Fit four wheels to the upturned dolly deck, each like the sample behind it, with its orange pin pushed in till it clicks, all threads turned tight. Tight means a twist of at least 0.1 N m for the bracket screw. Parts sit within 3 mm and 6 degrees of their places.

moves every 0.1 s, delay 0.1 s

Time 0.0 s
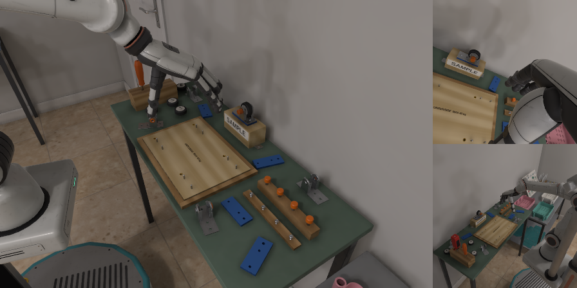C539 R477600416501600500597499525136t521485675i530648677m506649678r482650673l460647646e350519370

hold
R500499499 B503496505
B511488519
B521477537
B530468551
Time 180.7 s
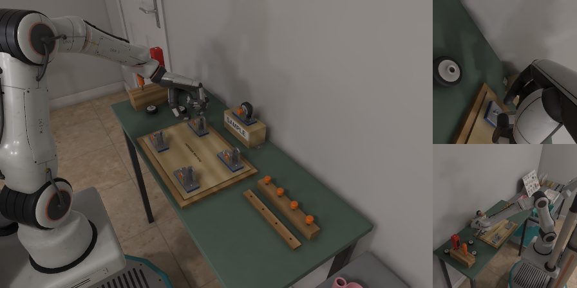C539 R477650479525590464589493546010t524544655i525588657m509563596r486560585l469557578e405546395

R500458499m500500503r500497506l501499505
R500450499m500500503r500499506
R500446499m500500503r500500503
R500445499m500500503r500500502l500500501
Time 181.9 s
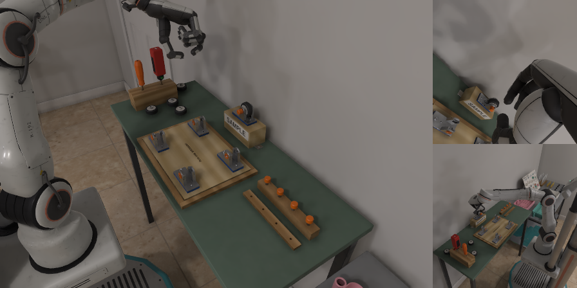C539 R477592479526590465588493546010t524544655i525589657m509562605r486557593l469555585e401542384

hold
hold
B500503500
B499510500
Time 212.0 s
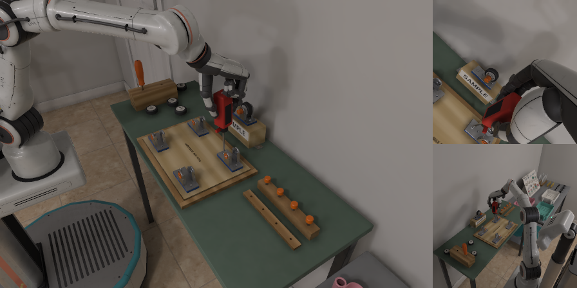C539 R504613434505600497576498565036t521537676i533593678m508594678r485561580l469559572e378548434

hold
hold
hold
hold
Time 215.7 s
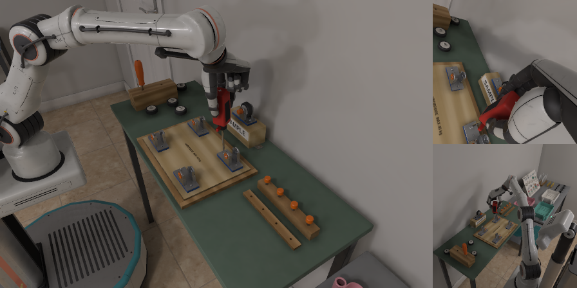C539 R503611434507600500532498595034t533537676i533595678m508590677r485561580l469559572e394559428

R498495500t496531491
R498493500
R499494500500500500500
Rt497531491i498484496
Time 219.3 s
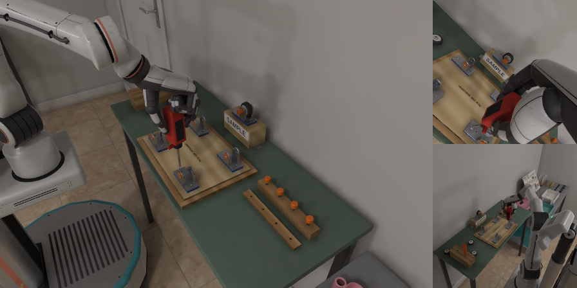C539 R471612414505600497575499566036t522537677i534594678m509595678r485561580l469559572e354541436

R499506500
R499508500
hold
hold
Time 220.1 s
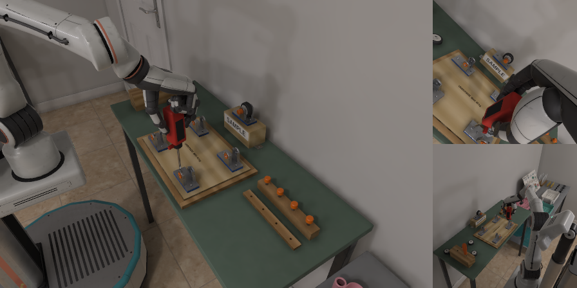C539 R470612414505600497575498566036t521537676i534593678m509595678r485561580l469559572e354541436

hold
hold
hold
hold
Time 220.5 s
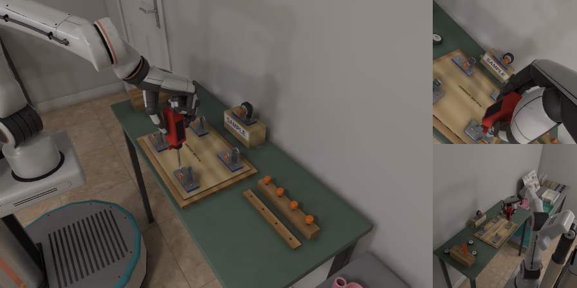C539 R470613414505600497575498566036t521537676i534593678m509595678r485561580l469559572e354541436

hold
R500507499
hold
hold
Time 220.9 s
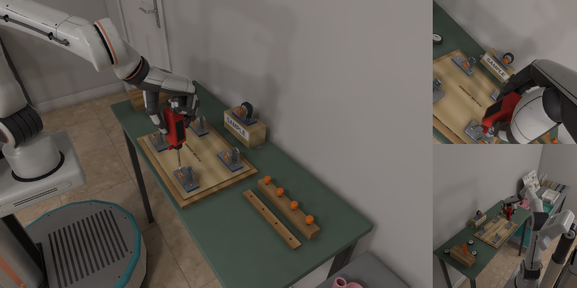C539 R470613414505600497575498566036t521537676i534593678m509595678r485561580l469559572e354541436

Rt503530491m499483494
R499506500
hold
hold
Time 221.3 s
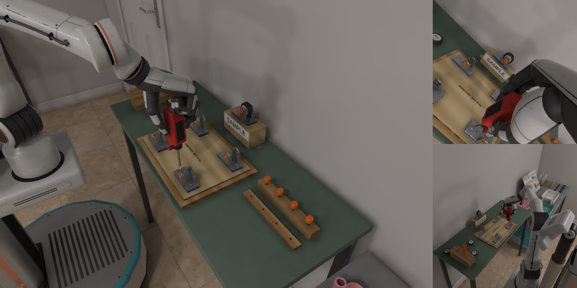C539 R470613414505600497575498566036t521537676i534593678m508595678r485561580l469559572e354541436

hold
R499506500
hold
hold
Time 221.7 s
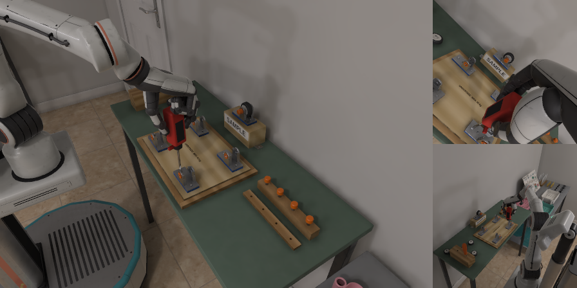C539 R470613414505600497575498566036t521537676i534593678m508595678r485561580l469559572e354541436

hold
hold
hold
R500506500
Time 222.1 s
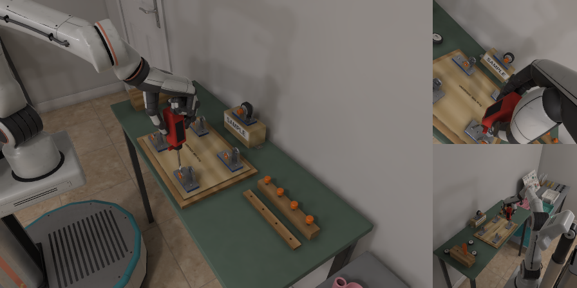C539 R470613414505600497575498566036t521537676i534593678m508595678r485561580l469559572e354541436

hold
hold
hold
hold
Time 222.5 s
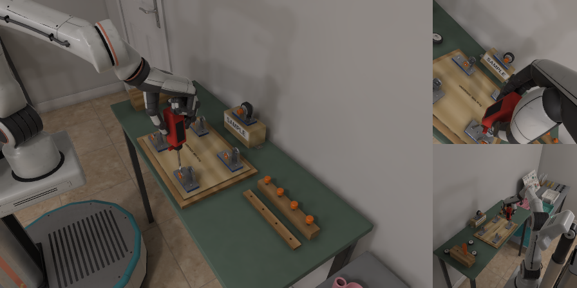C539 R470613414505600497575499566036t521537676i534593678m508595678r485561580l469559572e354541436

hold
hold
hold
hold
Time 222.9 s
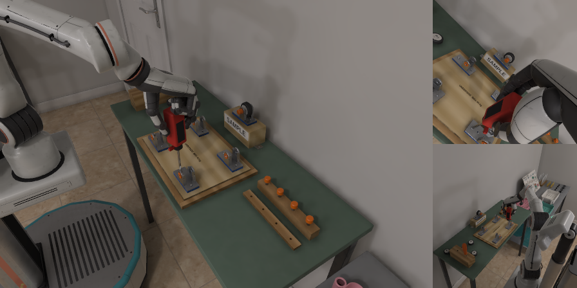C539 R470614414505600497575499566036t519537676i534593678m509595678r485561580l469559572e354541436

Rt507530491
R499505499
Rt512531491i498490497
hold
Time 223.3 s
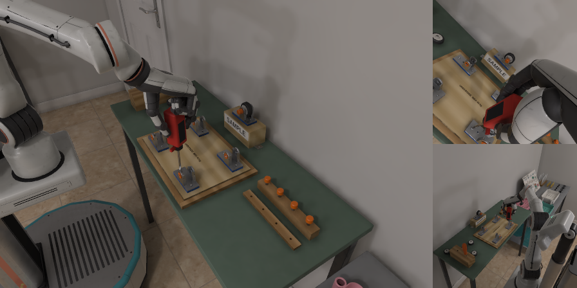C539 R470614414505600497574498567035t514536676i534590677m509596678r485561580l469559572e354541436

Rt517532492i498492498
hold
Rt518532491m498481494
hold
Rt519533491
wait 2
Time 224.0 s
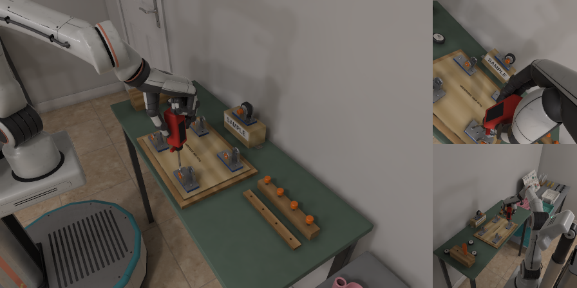C539 R470614414505600497574498568036t514536676i533590677m509596678r485561580l469559572e355541436

R499503500t520533490
R499501500
R499499500t521533490
R499498499500502500500
R499497500500498500500t522533490i498490497m498481493
R499496500500493500500
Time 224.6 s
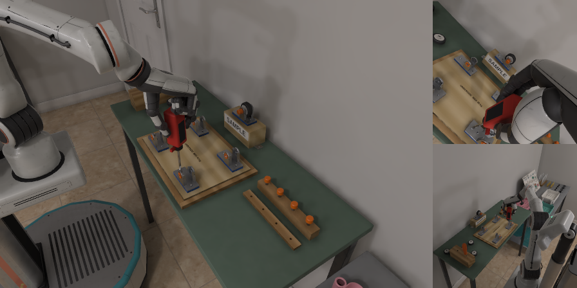C539 R470613414505600497573498568036t515536676i533590678m509596678r485561580l469559572e355541436

R499495500500490500500
R498494501500489500500
R498494501500487500500
R498494501500487500500
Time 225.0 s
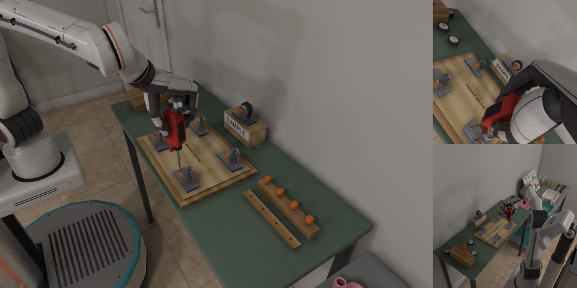C539 R470613414506600498559498580036t523536676i533593678m508594678r485561580l469559572e360542433

R498494500500487501500t510532490i498485495m500485494
R498494501500487501500
R498495501501487500500t504531490
R498495501501488500500t500531491m500488495
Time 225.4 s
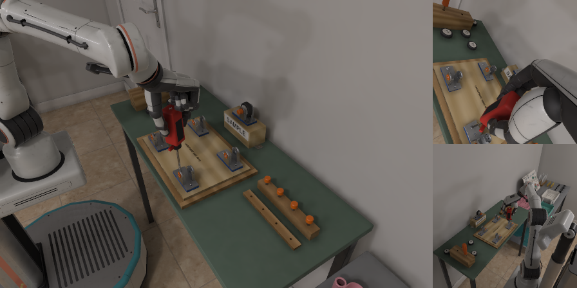C539 R470613414506600498540499592035t532537677i533595678m508592678r485561580l469559572e366544429

R499496499500493501500
R499496500t496530491
R499494500
R499493500t496530491
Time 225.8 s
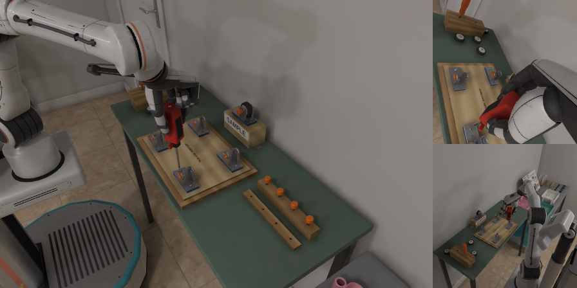C539 R470611414506600500528499596034t532537677i533595678m508591677r485561580l469559572e370546428

hold
Rt496530491
hold
Rt496530491i499484496
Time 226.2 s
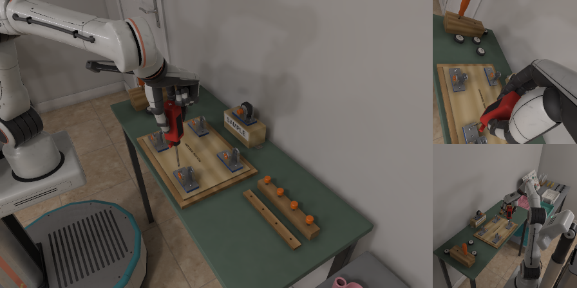C539 R470609414505600500529499596035t529537677i533595678m508592678r485561580l469559572e370546428

hold
hold
R495494507t497530491
R491488514
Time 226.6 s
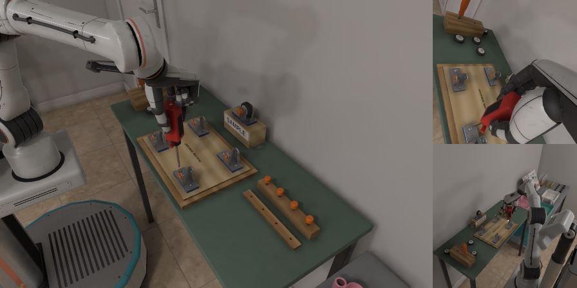C539 R470610414505600500529499596035t526537677i533594678m508593678r485561580l469559572e370546428

R486482523500501500500
R482479531
R479479537
R477481540501501500500
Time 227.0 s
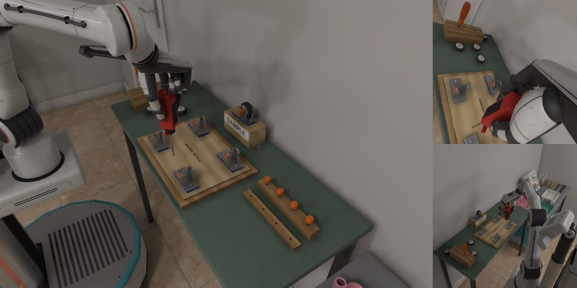C539 R464603423505600500530499596036t524537677i533594678m508594678r485561580l469559572e362543433

R476485541
R476487543501501500500
R476487543t498530491i499486496m500485494
R477488540501501501500
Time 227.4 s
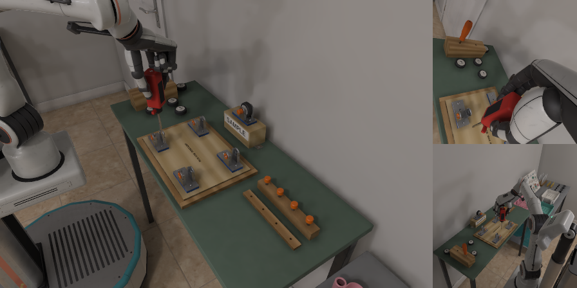C539 R453597441506600500531498595036t524537677i533594678m508594678r485561580l469559572e347540441

R479494536
R484502528
R489513518502501500500
R494522510
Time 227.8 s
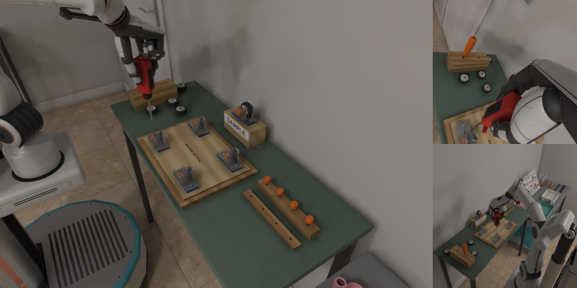C539 R444595457505600500532499595036t522537677i534594678m509595678r485561580l469559572e335540444

R497522504
R499516501
R500510500
R500506500
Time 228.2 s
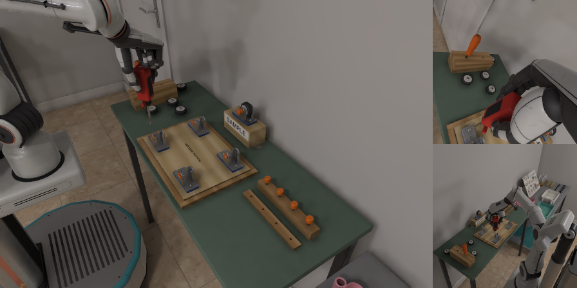C539 R442604460505600501533497594036t522537677i534593678m509595678r485561580l469559572e332540445

R499503500
hold
R500498499
hold
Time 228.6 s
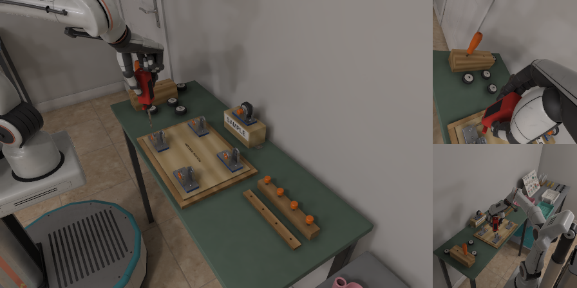C539 R442607460505600502533497594036t522537677i534593678m509595678r485561580l469559572e332540445

hold
hold
R500499499
R501500499
hold
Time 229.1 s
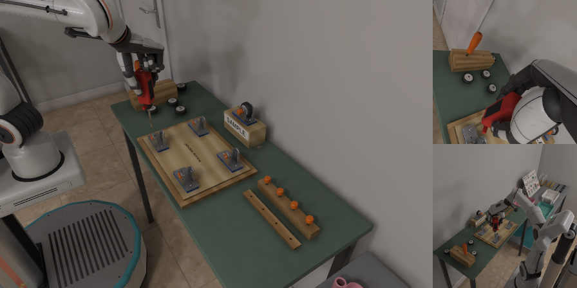C539 R442607460505600502533497594036t522537677i534593678m509595678r485561580l469559572e332540445

hold
R499498500
hold
R500501500
R501506500
R501508500
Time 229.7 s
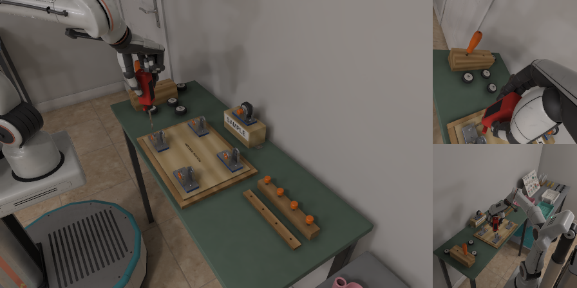C539 R443608460505600502533497594036t522537677i534593678m509595678r485561580l469559572e333540445

R500507500
R499505500
R499504500
R500503500
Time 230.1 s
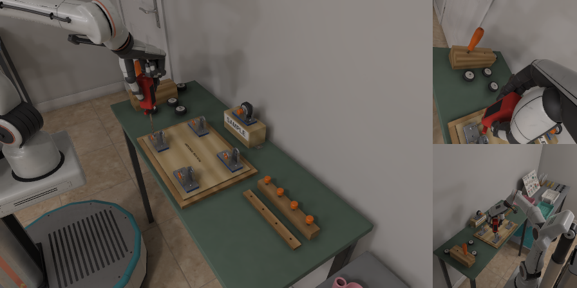C539 R443611460505600502533497594036t522537677i534593678m509595678r485561580l469559572e333540444

R500504500
R499505500
R499506499
R499507499
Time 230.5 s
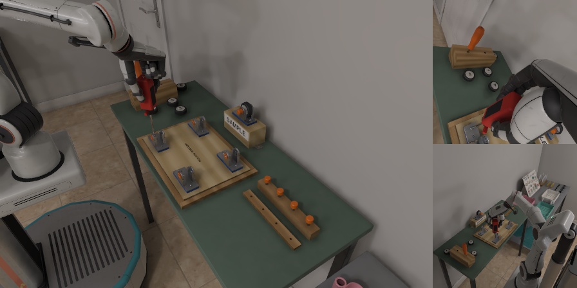C539 R443612460505600502533497594036t521537676i534593678m509595678r485561580l469559572e333540444

Rt502530491m499483493
R500507500
hold
R500507499
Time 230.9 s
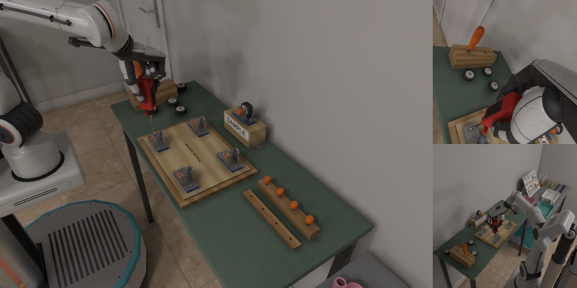C539 R443612460505600502533497594036t521537676i534593678m509595678r485561580l469559572e333540444

hold
hold
hold
hold
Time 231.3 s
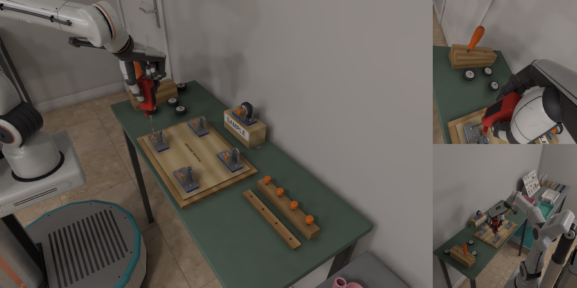C539 R443613460505600502533497594036t521537676i534593678m509595678r485561580l469559572e333540444

hold
hold
R499506500
hold
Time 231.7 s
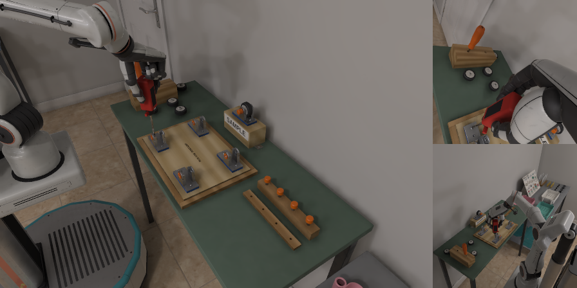C539 R443613460505600502533497594036t521537676i534593678m509595678r485561580l469559572e333540444

hold
R500506499
hold
Rt503530491m499483494
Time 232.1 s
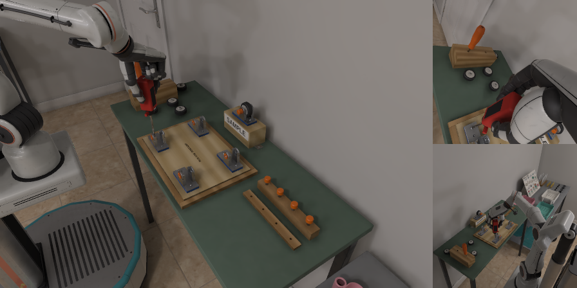C539 R443613460505600502533497594036t521537676i534593678m509595678r485561580l469559572e333540444

hold
hold
hold
hold
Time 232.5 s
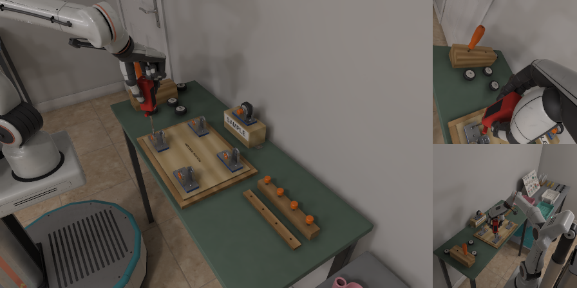C539 R443613460505600502533497594036t522537676i534593678m509595678r485561580l469559572e333540444

hold
hold
hold
R500505500
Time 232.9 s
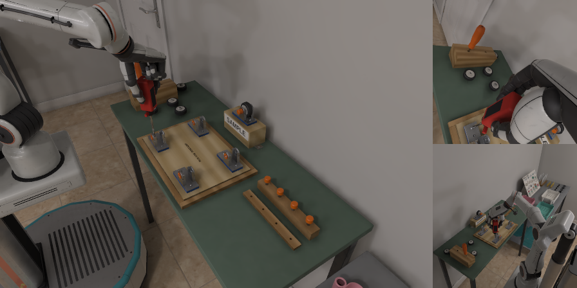C539 R443613460505600502533497594036t522537676i534593678m509595678r485561580l469559572e333540444

hold
hold
R499505499
hold
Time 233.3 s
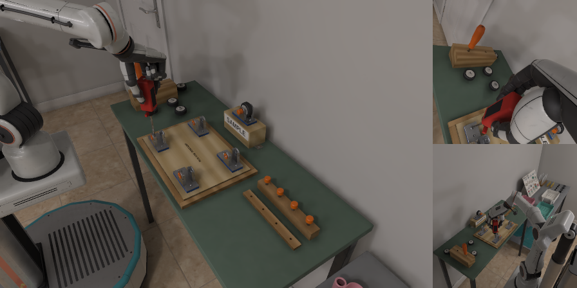C539 R443613460505600501533497594036t522537676i534593678m509595678r485561580l469559572e333540444

hold
R500505500
hold
hold
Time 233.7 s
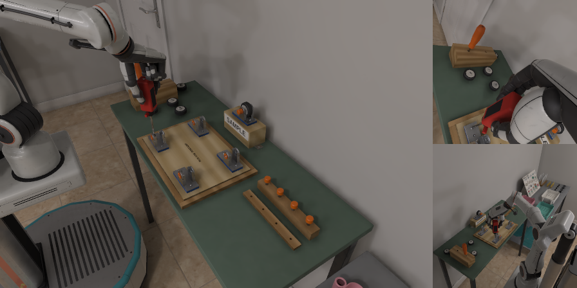C539 R443614460505600502533497594036t522537676i534593678m509595678r485561580l469559572e333540444

hold
hold
hold
Rt505530491i498488497
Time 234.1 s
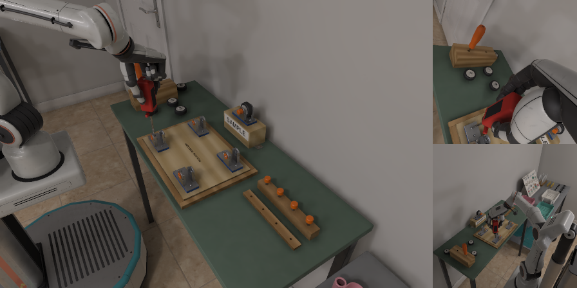C539 R443614460505600502533497595036t520537676i534593678m509595678r485561580l469559572e333540444

hold
R500505500t508531491
hold
Rt513532491i498491497
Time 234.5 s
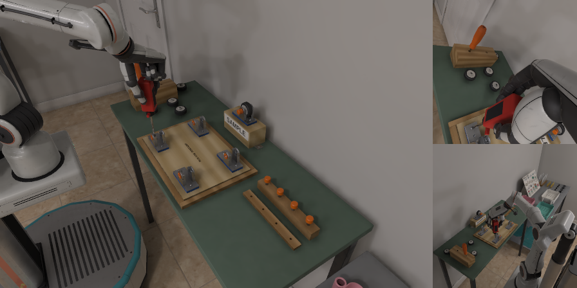C539 R443614460505600502532497595036t515536676i534590677m510596678r485561580l469559572e334540444

hold
Rt516532491i498492498m497481493
hold
Rt517532491
R500503499
R500501499t519533491
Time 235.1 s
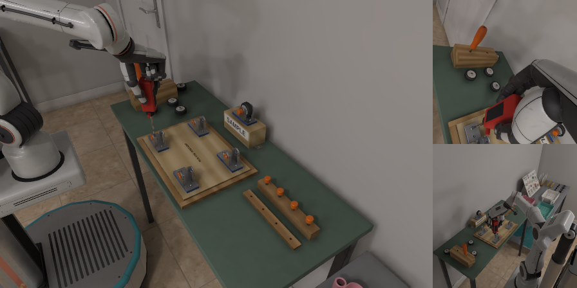C539 R443614460505600502531497595036t514536676i533590677m509596678r485561580l469559572e334540444

R500500499
R500499499
R500498499500500500500t519533490
R500497499500495500500
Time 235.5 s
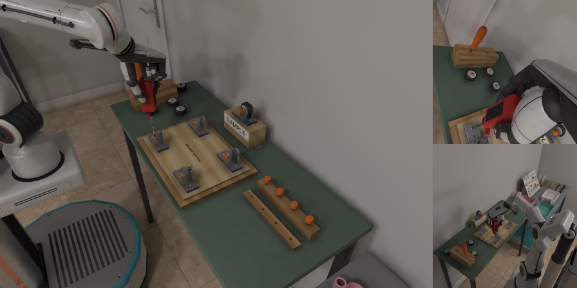C539 R443614460505600502530497595036t515536676i533590678m509596678r485561580l469559572e334540444

R499496499500492500500t519533490
R499495500500490500500
R499494500500488500500i498489497
R499494500500487500500
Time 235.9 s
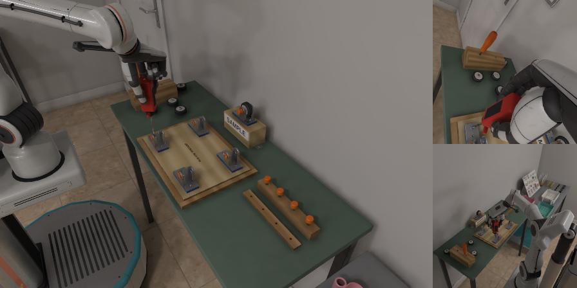C539 R443613459505600502513497599036t523536677i533592678m508594678r485561580l469559572e339539443

R499494501500487500500t510533490i498487496m499484494
R498495501500487500500
R498495500500487500500t504532490m500487494
R499496500500487501500
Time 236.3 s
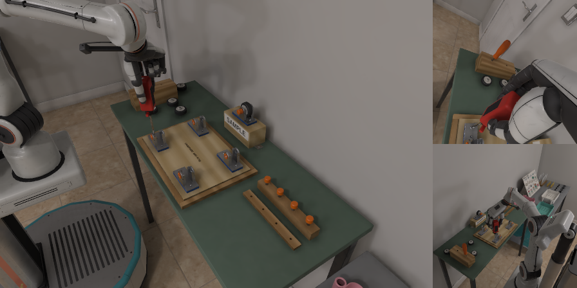C539 R443613460505600503491497600035t531537677i533595679m507592678r485561580l469559572e346540442

R500496499500490501500t499530491i499483495m500488495
R500497499t498530491
R499495500t497530490
R499494500
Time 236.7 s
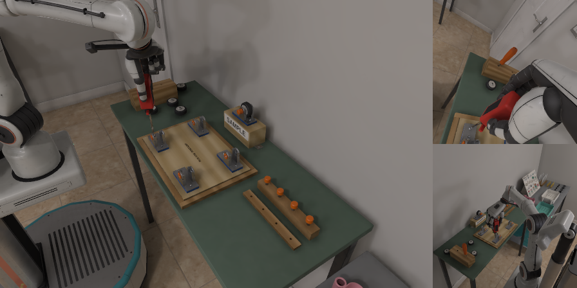C539 R443611460504600504479497598035t530537677i533595678m507592677r485561580l469559572e351540441

R499495500500499500500t497530491i499484496m500488495
R499497500
Rt496530491
hold
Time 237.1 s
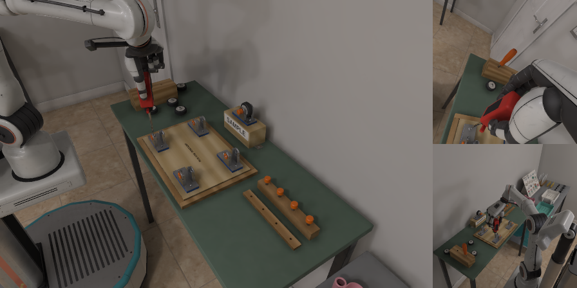C539 R443610460504600504478497598035t528537677i533595678m508593678r485561580l469559572e351540441

hold
R500489500
R500479500
R499474502500503500500t498530491i499485496
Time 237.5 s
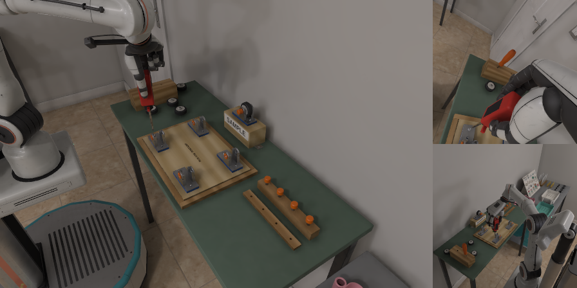C539 R443607460504600504478497598035t525537677i533594678m508594678r485561580l469559572e351540441

R499475506500507500500
R499479516500514500500
R499485524499520500500
R499490527499523500500
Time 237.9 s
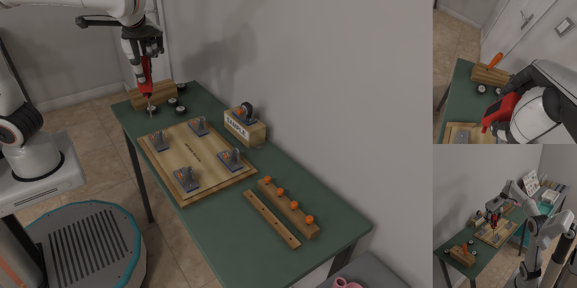C539 R443598465504600503494497600036t524537677i534594678m508594678r485561580l469559572e347540442

R499492526500524499500
R499494525501525498500t499530491i498486496m500484494
R498494524501525498500
R498495522500524498500
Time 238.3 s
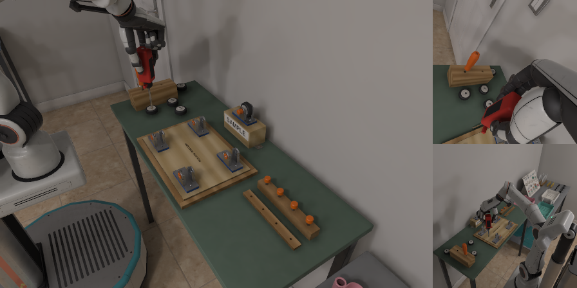C539 R442595476504600501531498595036t523537677i534594678m508594678r485561580l469559572e334540443

R499496520500522498500
R500496519500521498500
R500496517500520498500
R499497516501520498500t498530491
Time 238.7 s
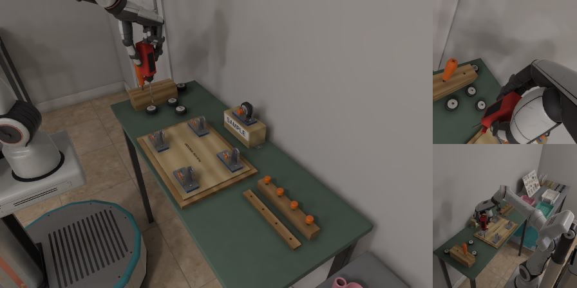C539 R442593485504600499560498580036t523537677i534594678m508594678r485561580l469559572e323541441

R500497515500519499500
R500498515500518499500
R500498515500517499500
R499498515500518499500
